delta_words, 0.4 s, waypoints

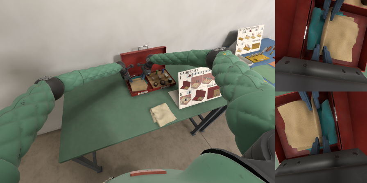R 43 753 820, -34 94 -6, -33 -6 94, 11. L -60 752 784, 38 90 19, 33 6 -94, 12. Base. Head -14 49. Camera 794, 0 76 65, 100 0 0

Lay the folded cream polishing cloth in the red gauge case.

R left 2 away 5 tipaway 3 tipright 1 open 11 L left 1 up 1 away 5 tipaway 2 tipleft 2 open 16 B500500500
